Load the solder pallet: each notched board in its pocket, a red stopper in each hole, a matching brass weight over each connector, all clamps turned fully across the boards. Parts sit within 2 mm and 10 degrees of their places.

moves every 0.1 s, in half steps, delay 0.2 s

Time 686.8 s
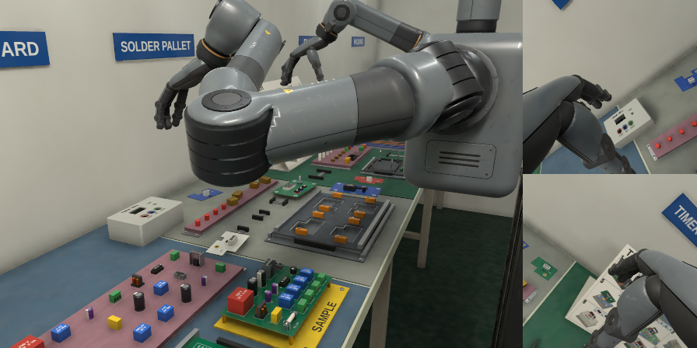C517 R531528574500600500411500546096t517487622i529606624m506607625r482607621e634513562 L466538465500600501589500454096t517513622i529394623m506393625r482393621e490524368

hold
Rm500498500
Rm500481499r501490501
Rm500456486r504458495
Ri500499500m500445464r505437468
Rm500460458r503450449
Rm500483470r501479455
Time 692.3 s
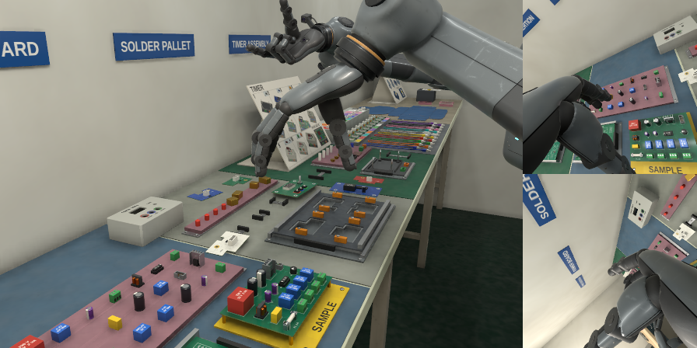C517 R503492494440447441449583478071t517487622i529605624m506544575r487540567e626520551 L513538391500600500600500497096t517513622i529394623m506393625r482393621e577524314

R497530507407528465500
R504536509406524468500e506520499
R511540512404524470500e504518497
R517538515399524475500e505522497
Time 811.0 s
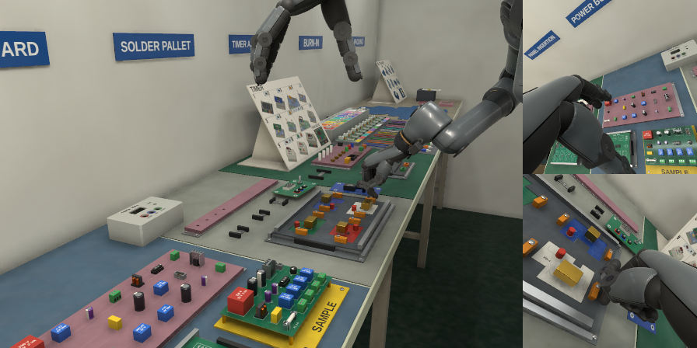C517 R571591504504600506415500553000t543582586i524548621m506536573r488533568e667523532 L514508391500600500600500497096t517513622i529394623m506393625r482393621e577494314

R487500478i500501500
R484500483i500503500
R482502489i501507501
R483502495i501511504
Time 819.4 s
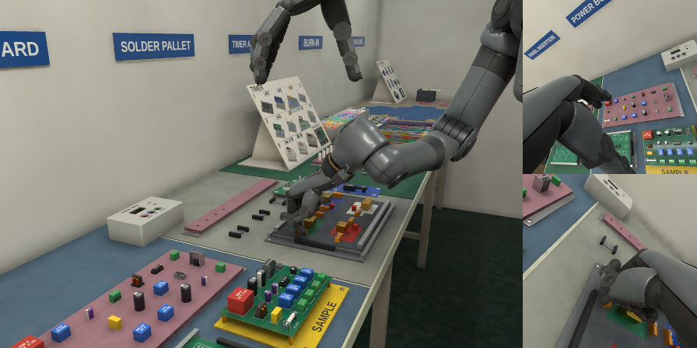C517 R522591453503600506415500553000t543582586i524549620m506536573r488533568e610553496 L513508391500600501600500497096t517513622i529394623m506393625r482393621e577494314

R503502526i500502502
R496504521i501506503 L499500504
R493504516i501511505
R494504509i501513505 L498500498
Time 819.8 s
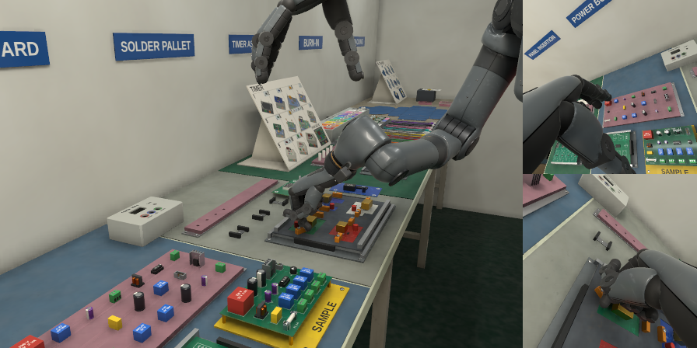C517 R523591457503600506415500553000t543582586i523544619m506536573r488533568e613553498 L514508391499600501600501497096t517513622i529394623m506393625r482393621e577494314

R497504505
R506502501i501512504
R516498497i501512504
R515484501i501512504 L496502503
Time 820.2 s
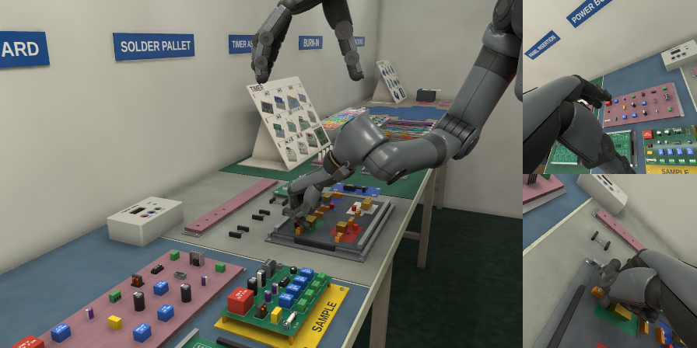C517 R523591458503600506415500553000t543582586i523546620m506536573r488533568e613553499 L514508391499600501600501497096t517513622i529394623m506393625r482393621e577494314

R511470514i501507502
R522470549i500498499e524492538
R537482582i499493498
R548502609i499489496
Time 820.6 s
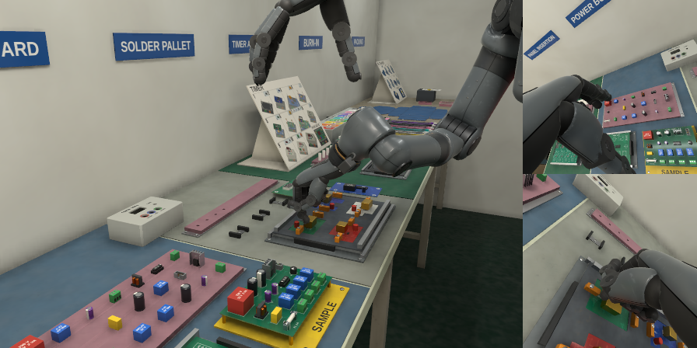C517 R526587459503600506415500553000t543582585i524557624m506536573r488533568e615554500 L513508391500600500600500497096t517513622i529394623m506393625r482393621e577494314

R544508599i500493498
R529518562i500498499
R511526524
R501524504
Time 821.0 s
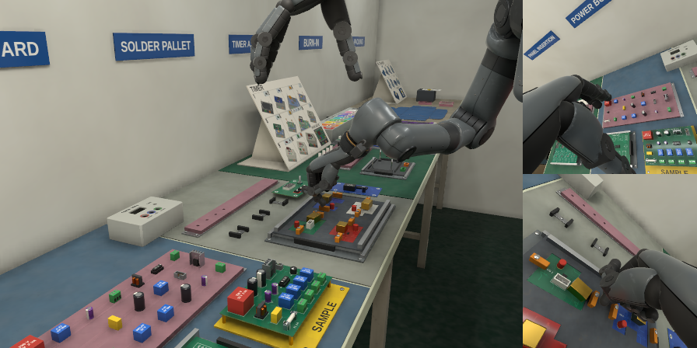C517 R536587481503600506415500553000t543582586i524547620m506536573r488533568e629550513 L514508392500600500600500497096t517513622i529394623m506393625r482393621e577494314

R500518498
R496510491
R495504483e482504493
R491500477
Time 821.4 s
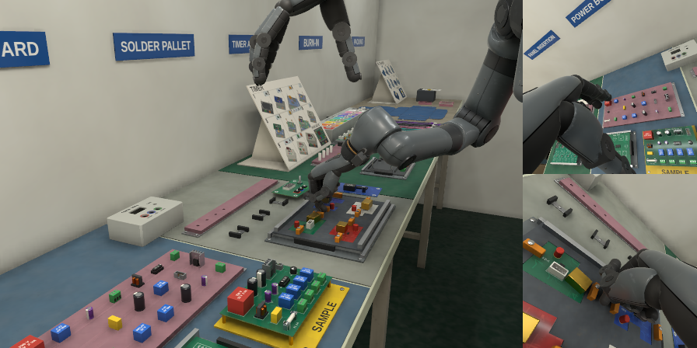C517 R536591482504600506415500553000t543582586i524548620m506536573r488533568e632549515 L513508391500600501600500497096t517513622i529394623m506393625r482393621e577494314

R489500478i500501500
R487500478i500502501
R485500485i500504502
R484502489i501507504
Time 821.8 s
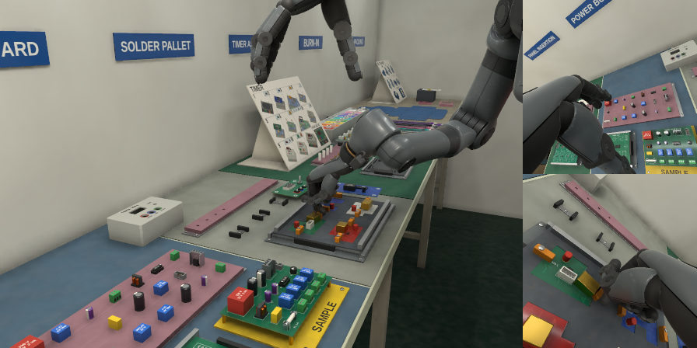C517 R535591478504600506415500553000t543582586i524546619m506536573r488533568e629550513 L514508392499600500600501497096t517513622i529394623m506393625r482393621e577494314

R480502490i501511505 L498502498
Ri501515506
R485500487i501515507
R494496481i501515507 L493504493
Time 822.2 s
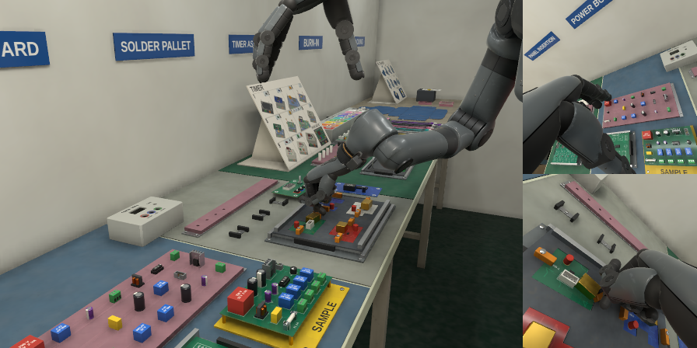C517 R533592478504600506416500554000t543582586i523541617m506536573r488533568e627551512 L514508392499600500600501497096t517513622i529394623m506393625r482393621e577494315

R504494479
R511498496i501515506
R512502518i501515506
R509504537i501514505
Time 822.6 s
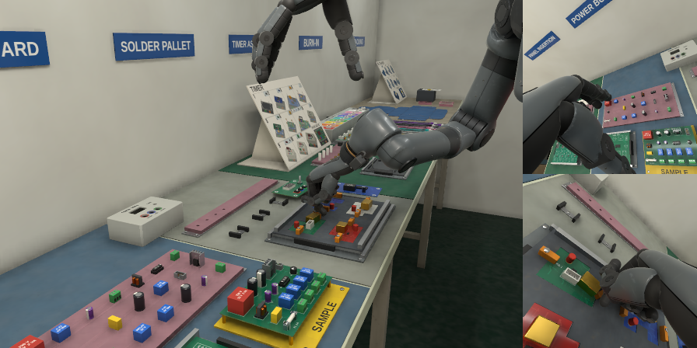C517 R535591477504600506415500553000t543582585i523545619m506536573r488533568e628551511 L514508392499600500600501497096t517513622i529394623m506393625r482393621e578494314

R509504543i501510503 L499500504
R511502536i500500499 L500498508
R516502529i499490496e518486521 L499500506
R514500522
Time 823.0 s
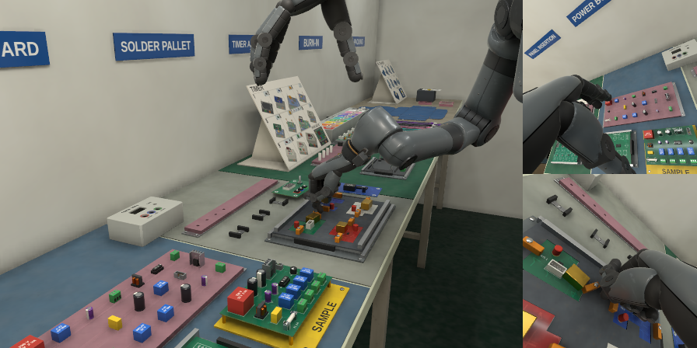C517 R537591483503600506415500553000t543582585i525558624m506536573r488533568e633549515 L514508391500600500600500497096t517513622i529394623m506393625r482393621e578494314

R514500522
R514502528
R513502534 L507494507
R509502537 L508494511
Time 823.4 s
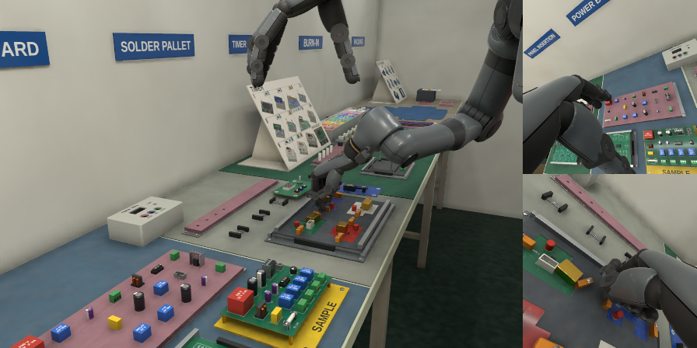C517 R538591485503600505414500551000t543582585i524556624m506536573r488533568e636547518 L513509390500600501600500497096t517513622i529394623m506393625r482393621e577494314

R506502540i500495498
R506502540
R512500538i500498499
R520498531
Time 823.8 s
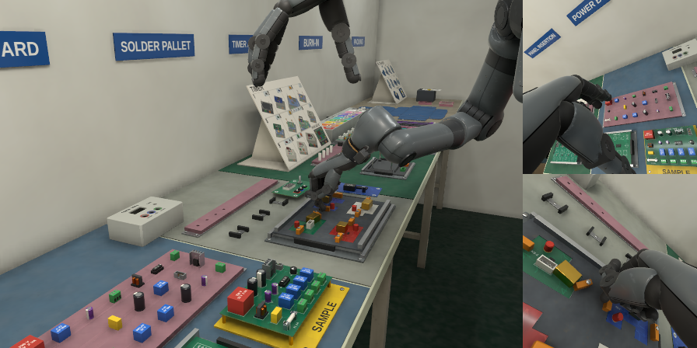C517 R537591486503600503414501550000t543582585i524552622m506536573r488533568e636547519 L513509390500600501600500498096t517513622i529394623m506393625r482393621e577494314

R528492527
R527478531i500498499 L506496511
R527466546
R541470584
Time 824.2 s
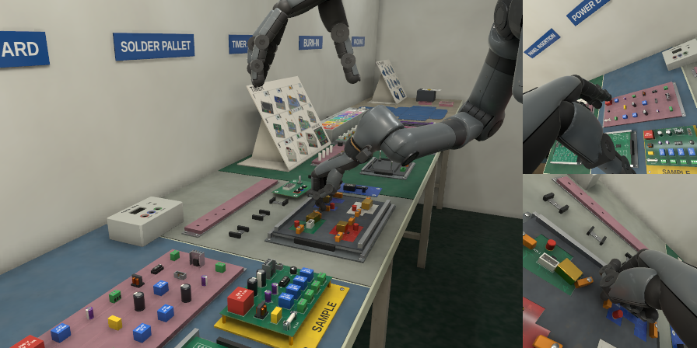C517 R539590485503600503414501550000t543582585i524558624m506536573r488533568e637547519 L513509390500600501600500498096t517513622i529394623m506393625r482393621e577494314

R559486625507508496500e571448551
R505504507498500500500 B500500500
hold
R491498487 L498500498
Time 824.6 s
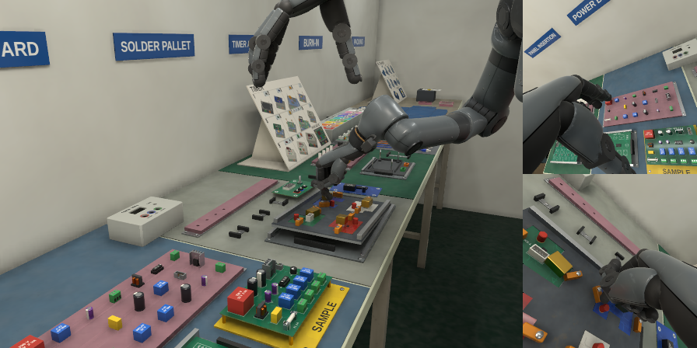C517 R542586490502600505414500551000t543582585i524552622m506536573r488533568e640545521 L513509391500600501600500497096t517513622i529394623m506393625r482393621e577494314

L497504484
R498498492500500500500 L500502488
R502496500
R503484505
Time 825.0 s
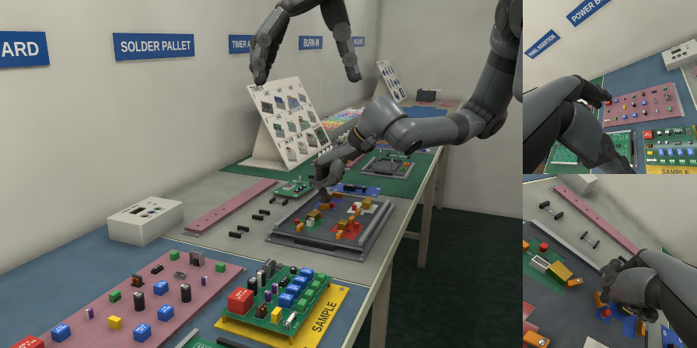C517 R540585486501600502413500549000t543582586i524552622m506536573r488533568e639546520 L513509390500600501600500497096t517513622i529394623m506393625r482393621e577494314

R503472505 L499498506
R502466502498500500500 L498500502
R500470500
R500482500498500500500
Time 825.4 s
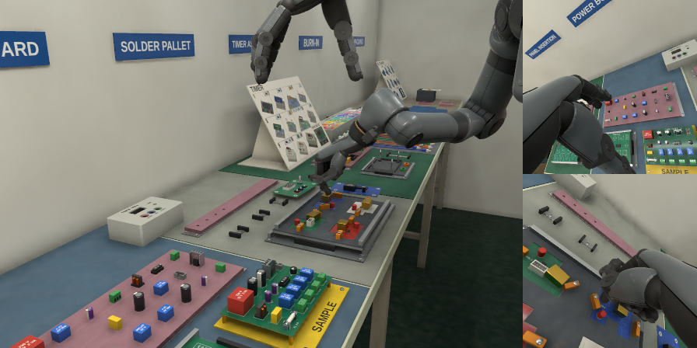C517 R540581487501600501413500549000t543582586i524552622m506536573r488533568e639545520 L514508391500600500600500498096t517513622i529394623m506393625r482393621e578494314

hold
hold
hold
Rt498482520i501516503m500507503r500505500
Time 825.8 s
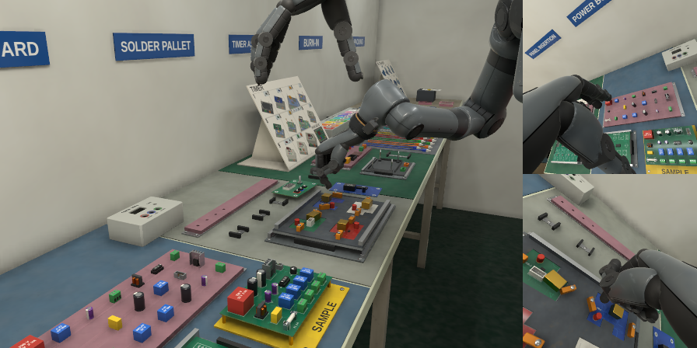C517 R540578487500600500413500549000t543582586i524552622m506536573r488533568e638545521 L514508391500600500600500498096t517513622i529394623m506393625r482393621e578494314

Rt477443537i502522503
Rt479442533i502523502m500505501r500505501
Rt481454517i502519501m500502500r500503499
Rt490470504i502518500
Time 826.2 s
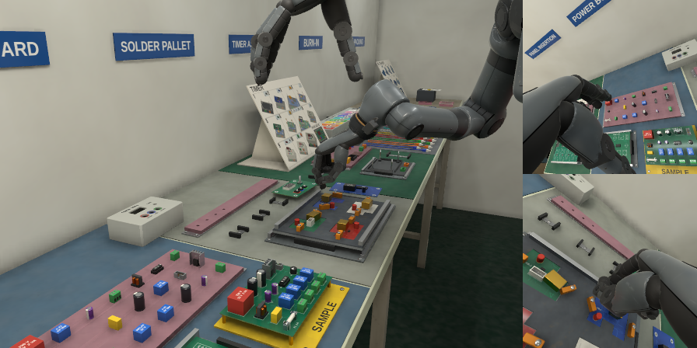C517 R540578487500600500413500549000t534549615i526569625m506543575r487538568e638545521 L514508391500600500600500498096t517513622i529394623m506393625r482393621e578494314

Rt494473501i502517500
Rt496476500i502516500
Rt498483499i501513500
Rt499488497
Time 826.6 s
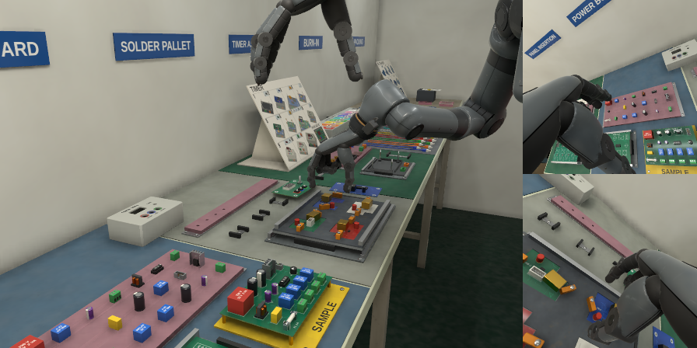C517 R540578487500600500413500549047t518504624i528593625m506544575r487540567e638545521 L514508391500600500600500498096t517513622i529394623m506393625r482393621e578494314

Rt500493498i501505499
Rt500501500i500499500
R497500496500502500500t500510501i500494500
R495500493500506500500t500516501i499488500
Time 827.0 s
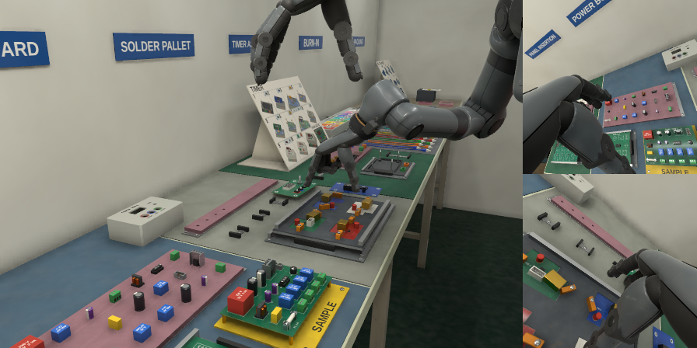C517 R540578487500600500413500549067t517489622i529602625m506544575r487540567e638545521 L514508391500600500600500498096t517513622i529394623m506393625r482393621e578494314

R491500485500512500500t500513500i499488500
R485502476500518500500t500511500i499488500
R480502471500524500500t500512500i499487500e458522465
R475502468500528500500t500514500i499488500e451522459
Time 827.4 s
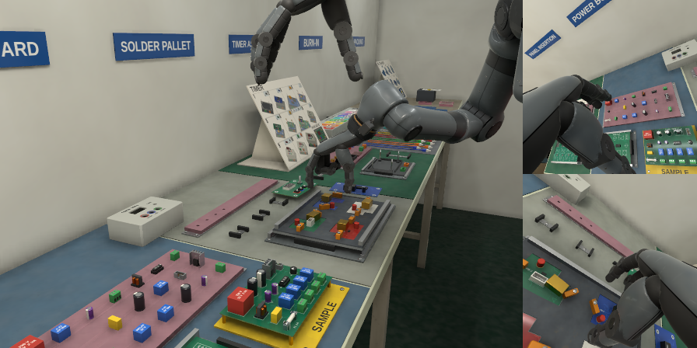C517 R538578485500600500416500555045t517505624i527589625m506544575r487540567e636547518 L514508391500600500600500498096t517513622i529394623m506393625r482393621e578494314

R475502466500530500500t500502500i500496500
R477502464500530500500t500510499i499490499m500500499r500500499
R479502465500526500500t500498500i500497500m500501500r500500501 L500500500
R480500469500522500500t500502500i500497500m500500501r500500501
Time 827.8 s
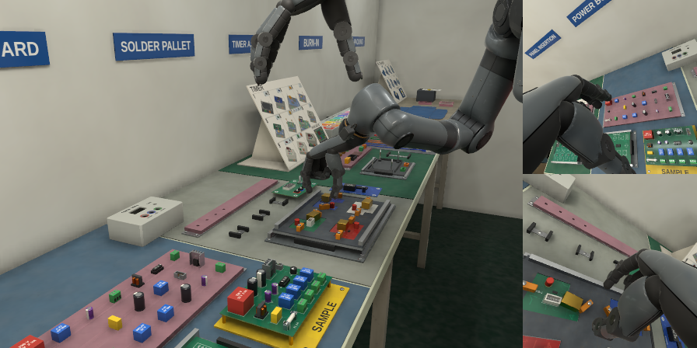C517 R533579478500600500430500571029t517516624i526578625m506544575r487540567e626552509 L514508391500600500600500498096t517513622i529394623m506393625r482393621e578494314

R486500478500518500500t500506499i499493499m500499500r500500499
R491502487500512500500t500499500i500500501m500499500r500500499
R495504495t499500500i500502500
R498508498i500503500m500501500r500500501
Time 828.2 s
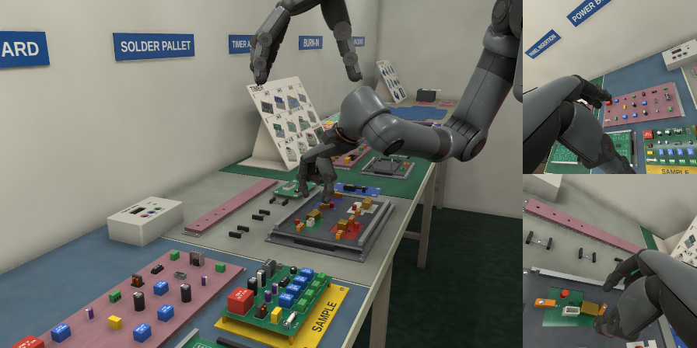C517 R529579472500600500442500582019t517521623i526570624m506543575r487540566e618554499 L513508391500600500600500498096t517513622i529394623m506393625r482393621e578494314

R500512500500500500500t500501500
R500514500
R500514500
R502512500
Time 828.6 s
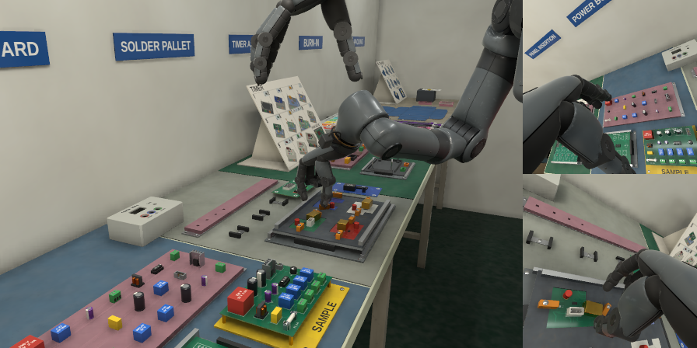C517 R529581471500600500443500582022t516519623i526573625m506544575r487540567e617555498 L514508391500600500600500498096t517513622i529394623m506393625r482393621e578494314

R502508500
hold
hold
R498514502
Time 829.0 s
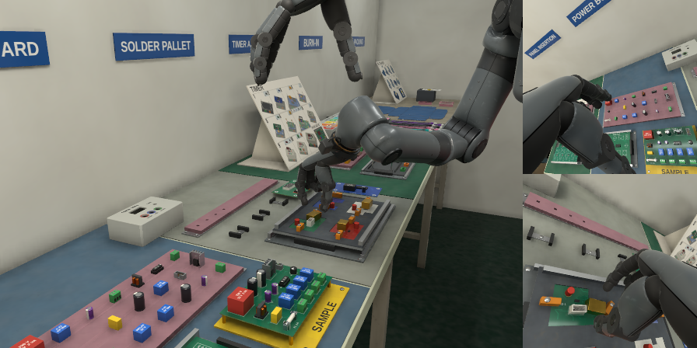C517 R529583471500600500443500582022t517520623i526573625m506544575r487540567e618555498 L514508391500600500600500498096t517513622i529394623m506393625r482393621e578494314

R499526504t500505500i500496500
R500528502
R500520500i500496500
R500512500t500504500i500496500
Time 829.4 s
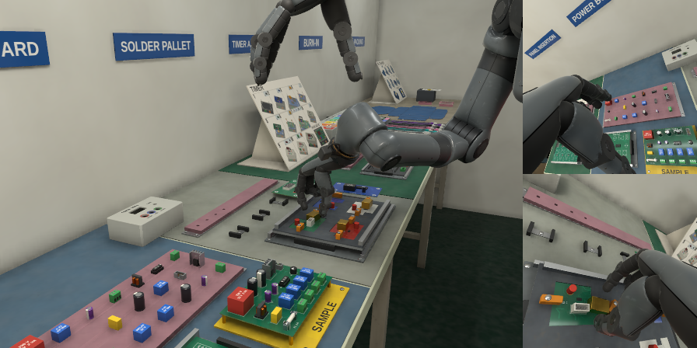C517 R529587472500600500443500582018t517522623i526570625m506544575r487540567e618555498 L514508391500600500600500498096t517513622i529394623m506393625r482393621e578494314

Ri500496500
Rt500503500i500496500
Rt500503500i500496500
Rt500504500i500496500
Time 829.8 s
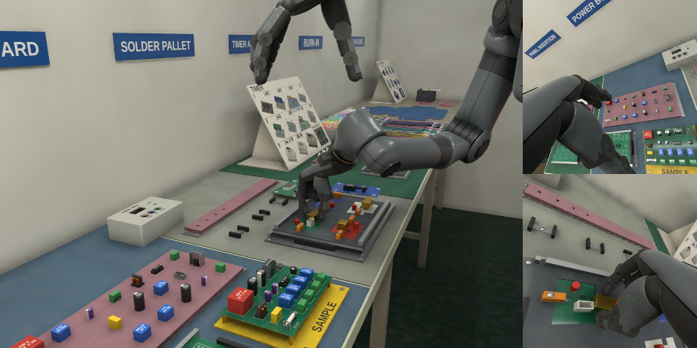C517 R529589472500600500443500582012t517527623i525565625m506544575r487540567e619555498 L514508391500600500600500498096t517513622i529394623m506393625r482393621e578494314

Rt500504500i500496500
Rt500499500i500496500
Rt501504499i500497499
Rt501512497i499490496m500500497r500500497
R500496500t502518494i499484493
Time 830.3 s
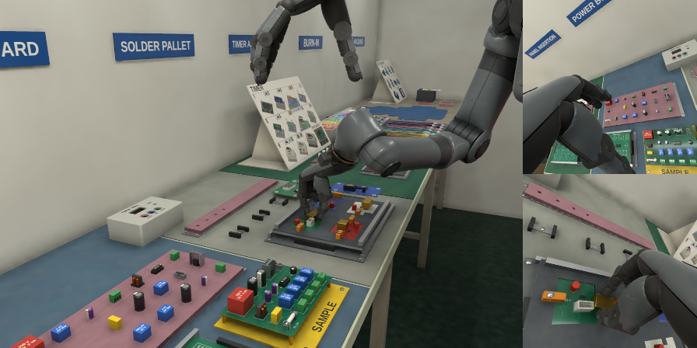C517 R529589472500600500443500582007t517529624i525561625m506544575r487540567e619555498 L514508391500600500600500498096t517513622i529394623m506393625r482393621e578494314

R500492502m500500497r500500497
R498488502t503518495i499484494m500500497r500500497e493498505
R498484500m500500497r500500497e491496506
R498468492500494502500t504520494i499482493m500500497r500500497
R496460480502488502500m500500497r500500497
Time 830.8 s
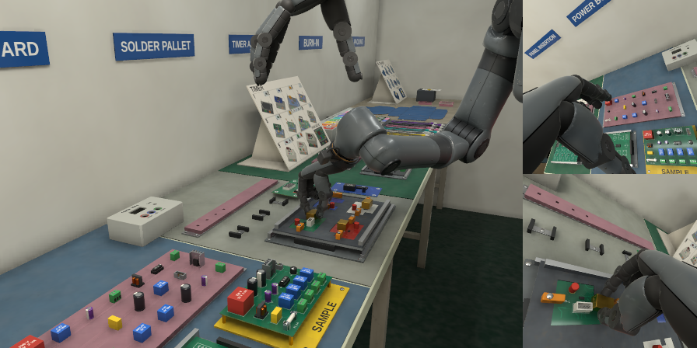C517 R528588472500600500443500582004t516531623i525560624m506544571r487540563e618555498 L514508391500600500600500498096t517513622i529394623m506393625r482393621e578494314

R494480469503484504500t504518494i498481492m500500497
R491508465501484504500m500500497r500501497
R493512477500490502500
R498504492500496500500m500501498
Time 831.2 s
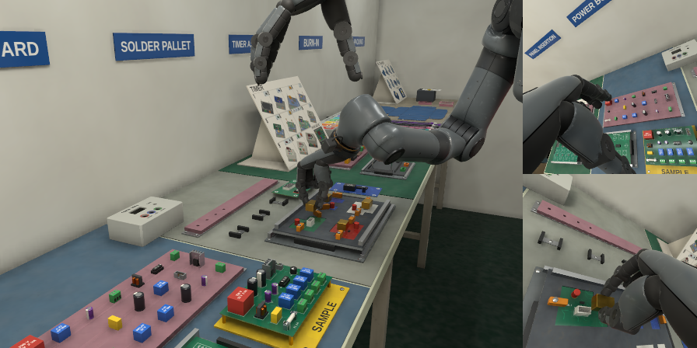C517 R527582468498600501437498578004t515532623i525560625m506544567r487540559e616554499 L514508391500600500600500498096t517513622i529394623m506393625r482393621e578494314

R500500500m500501498r500501499
hold
hold
hold
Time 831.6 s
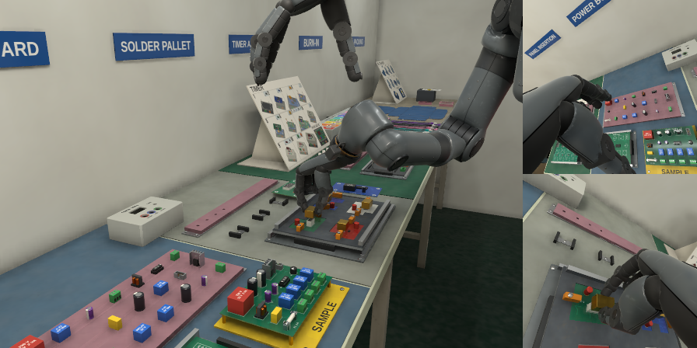C517 R526584465498600501433498575004t515532623i525560624m506545564r487541557e616554498 L514508391500600500600500498096t517513622i529394623m506393625r482393621e578494314

R502506500498504500500
R502512500498506500500
R502512500t506518494r500501500
R500508500500502500500
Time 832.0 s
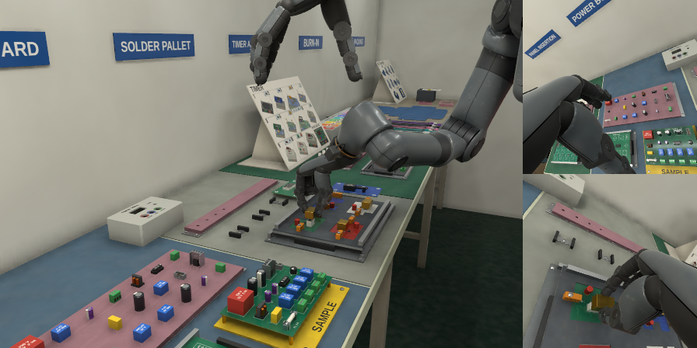C517 R527585465498600500435498576004t515532623i525560624m506545563r487542557e616554498 L514508391500600500600500498096t517513622i529394623m506393625r482393621e578494314

R498506500
R498506502
R500506502
R500506500
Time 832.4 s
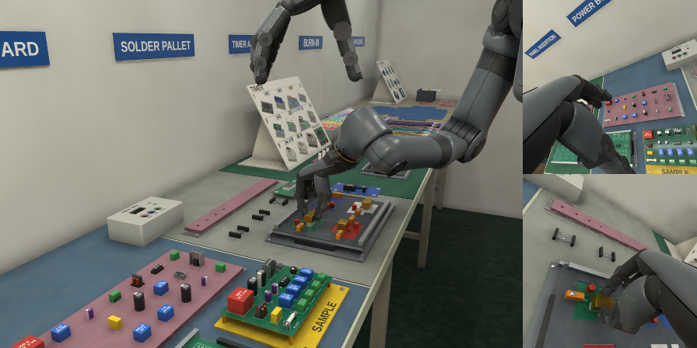C517 R526587465498600500436498577004t516532623i525561625m506545563r486543557e616555497 L514508391500600500600500498096t517513622i529394623m506393625r482393621e578494314

R500504500
R502502500
R502502500
hold
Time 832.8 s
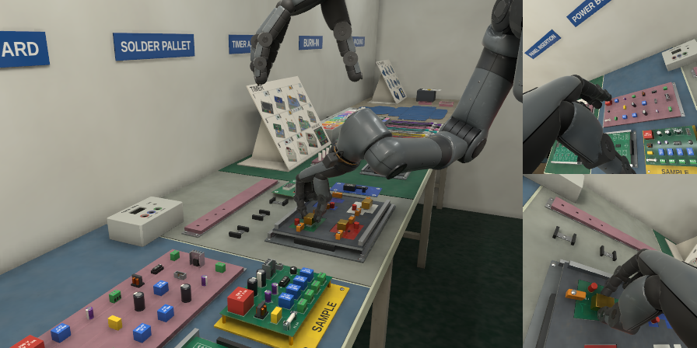C517 R526588465498600500436498577004t516532623i525561625m506545563r486543557e617555497 L514508391500600500600500498096t517513622i529394623m506393625r482393621e578494314

hold
Rt504514495i499485494
Rt501505499i499495499
Rt500499500i500501500
Rt500499500i500501500
Rt500498500i500502500
Rt500498500i500502500
Rt501494500i501505500m500499502r500499501
Rt501493500i501506500m500499505r500499505
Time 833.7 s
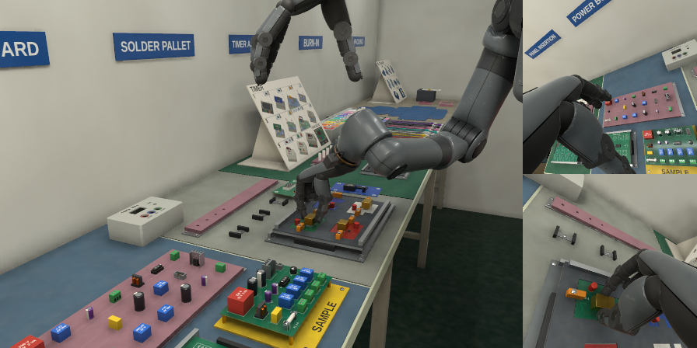C517 R527588465497600500436498577008t516530623i525563625m506545563r486543557e617555497 L514508391500600500600500498096t517513622i529394623m506393625r482393621e578494314

Rm500500506r500497506
Rm500500506r500498507
Ri500501500m500500506r500499505
Rm500499505
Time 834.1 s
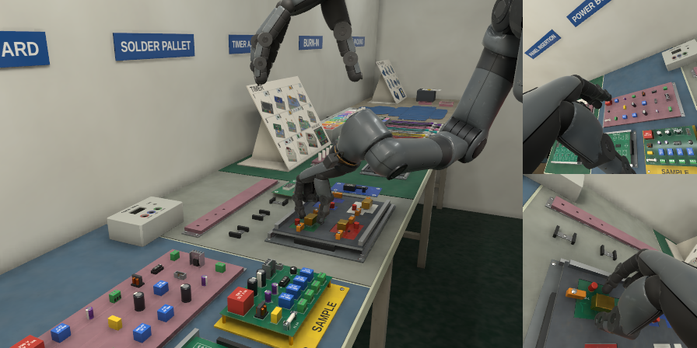C517 R527588465498600500436498577017t517523623i526569625m506544568r487541561e617555497 L514508391500600500600500498096t517513622i529394623m506393625r482393621e578494314

Rr500500502
hold
hold
R500498500
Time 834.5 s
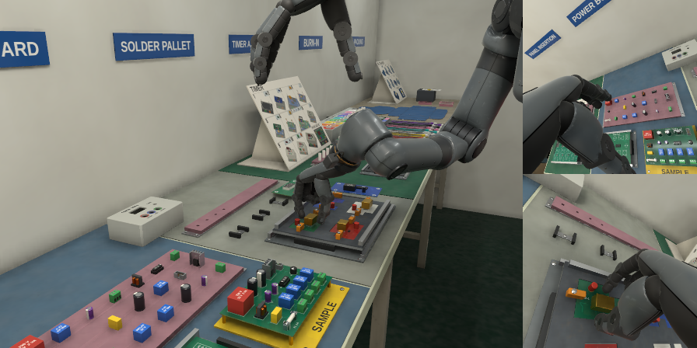C517 R527588465498600500436498577018t517522623i526570625m506544575r487540567e617555497 L514508391500600500600500498096t517513622i529394623m506393625r482393621e578494314

R500492500
R503470504500498500500
R509454513502490498500e498494521
R529468541505472493500e524486558
R545490564506456491500e556476587
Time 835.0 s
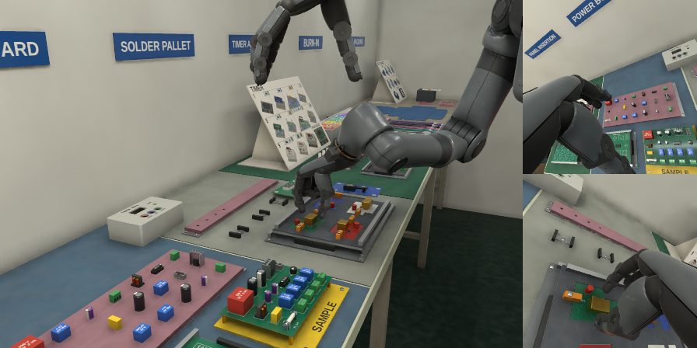C517 R527584465498600500435498576018t517522623i526570625m506544575r487540567e617555498 L514508391500600500600500498096t517513622i529394623m506393625r482393621e578494314

R545502562507460493500
R533504544505474495500
R516504521504488497500
hold
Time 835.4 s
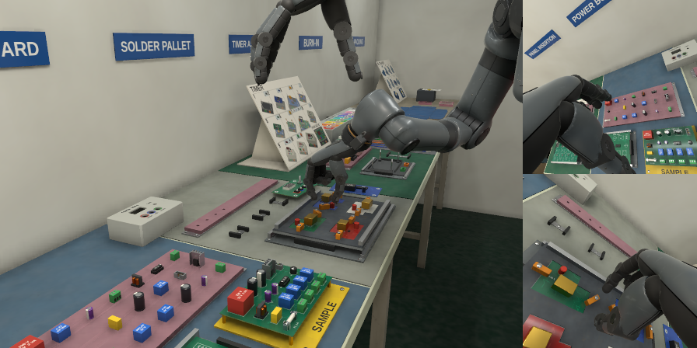C517 R536581478503600505417499555018t517522623i526570625m506544575r487540567e626550513 L514508392500600500600500498096t517513622i529394623m506393625r482393621e578494314

hold
hold
Rt508506501i500493500m500493498r500495499
Rt517519498i499489498
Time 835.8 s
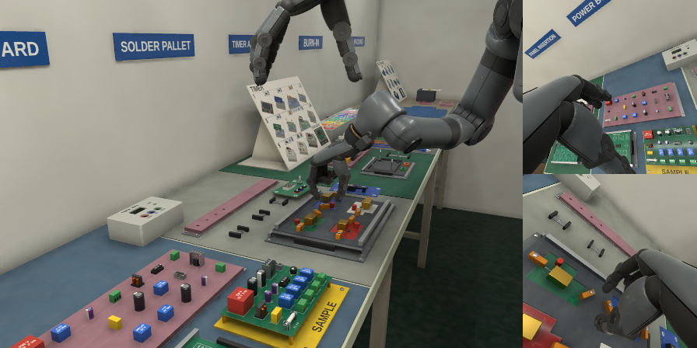C517 R537582479503600506415499553018t517522623i526570625m506544575r487540567e629549516 L513508391500600501600500498096t517513622i529394623m506393625r482393621e578494314

Rt516531490i499488498r500495500
Rt513534482i499488497m500498499r500497501
Rt508532477i499489497m500499500
Rt504527475r500499501
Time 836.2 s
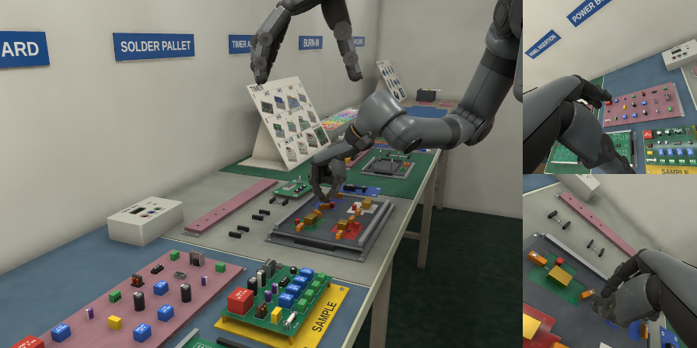C517 R537582479503600506415500553000t532540621i525560624m506537573r487535566e629549516 L514508391500600500600500498096t517513622i529394623m506393625r482393621e578494314

Rt502521479
Rt502514485
hold
Rt500504494
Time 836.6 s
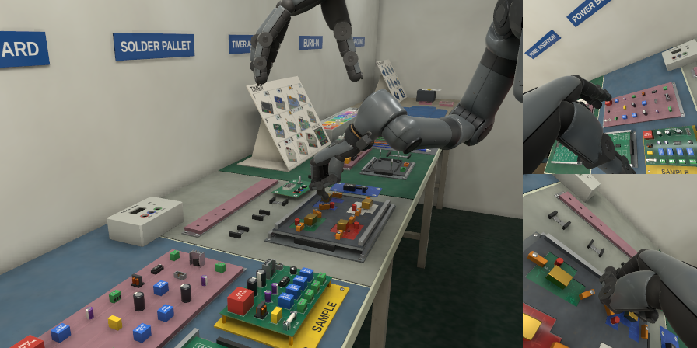C517 R537582479503600506415500553000t541574595i524550621m506536573r488533568e629549516 L514508391500600500600500498096t517513622i529394623m506393625r482393621e578494314

hold
hold
R502516502t499501498
R502530502
R502532500
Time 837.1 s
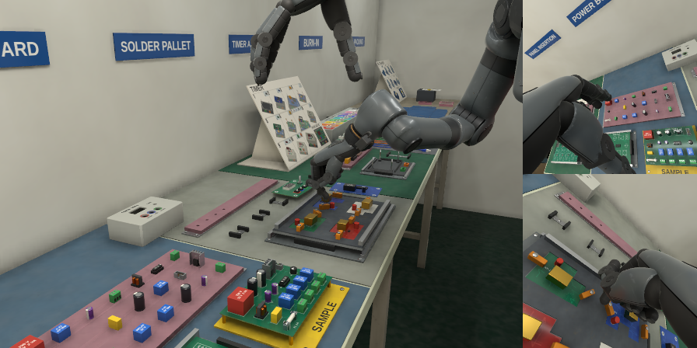C517 R537582479503600506415500553000t543581586i524549621m506536573r488533568e629549516 L514508391500600500600500498096t517513622i529394623m506393625r482393621e578494314

R500528500
R500522500
R498514500
R493506495
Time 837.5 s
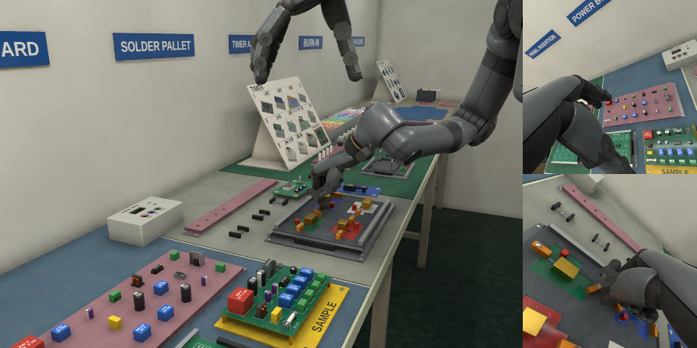C517 R537588479503600506415500553000t542582586i524549621m506536573r488533568e631549515 L514508391500600500600500498096t517513622i529394623m506393625r482393621e578494314

R490502492
R490500490
R489500488
R487500488
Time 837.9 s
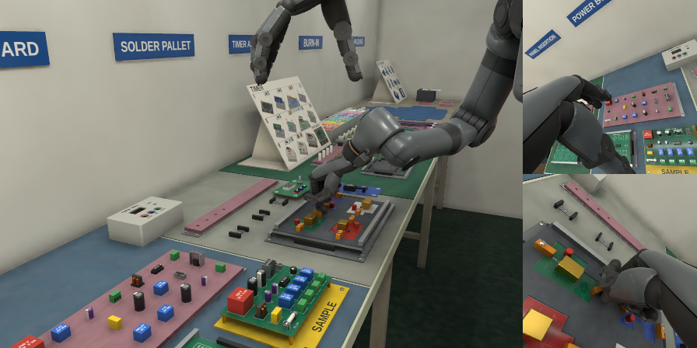C517 R536590478503600506415500553000t542582586i524549621m506536573r488533568e630549514 L514508391500600500600500498096t517513622i529394623m506393625r482393621e578494314

R486502491i500502502
R483502495i500504503
R484502499i500508504
R486502501i501513505
